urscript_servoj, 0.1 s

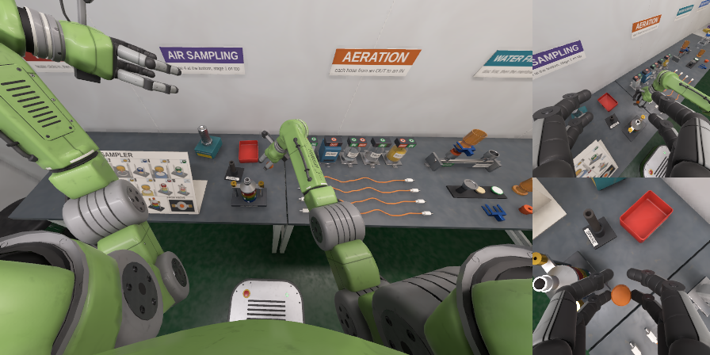R joints -15 3 82 16 44 -95 82, 621 11 175, 27 34 -90, 78 -63 0, 17, tips 18 -18 145, 18 16 145, -18 21 147, -18 -22 147. L joints 34 17 95 47 133 -160 137, 517 250 595, 62 -54 -57, -66 -75 0, 85, tips 18 50 147, 18 -50 147, -18 -50 147, -18 50 147. Torso joints 748. Base. Camera 106 3 784, 57 2 -82, 3 -100 0
servoj([-0.2571, 0.0469, 1.4242, 0.2750, 0.7604, -1.6497, 1.4264]) # right
rq_move(220) # right
set_thumb([0.018, -0.018, 0.145]) # right
set_index([0.018, 0.016, 0.145]) # right
set_middle([-0.018, 0.021, 0.147]) # right
set_ring([-0.018, -0.022, 0.147]) # right
servoj([0.5922, 0.2914, 1.6625, 0.8121, 2.3272, -2.7884, 2.3892]) # left
rq_move(84) # left
set_thumb([0.018, 0.050, 0.147]) # left
set_index([0.018, -0.050, 0.147]) # left
set_middle([-0.018, -0.050, 0.147]) # left
set_ring([-0.018, 0.050, 0.147]) # left
set_torso([0.748])
set_base([0.000, 0.000, 0.0000])

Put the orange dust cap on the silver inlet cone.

servoj([-0.2538, 0.1140, 1.4482, 0.2308, 0.9189, -1.8099, 1.2730]) # right
rq_move(219) # right
set_thumb([0.018, -0.018, 0.146]) # right
set_middle([-0.018, 0.013, 0.145]) # right
set_ring([-0.018, -0.015, 0.145]) # right
servoj([0.5929, 0.2905, 1.6642, 0.8115, 2.3286, -2.7893, 2.3900]) # left
rq_move(83) # left
set_index([0.018, -0.051, 0.146]) # left
set_middle([-0.018, -0.051, 0.147]) # left
set_ring([-0.018, 0.051, 0.147]) # left
set_base([0.000, 0.000, -0.0003])
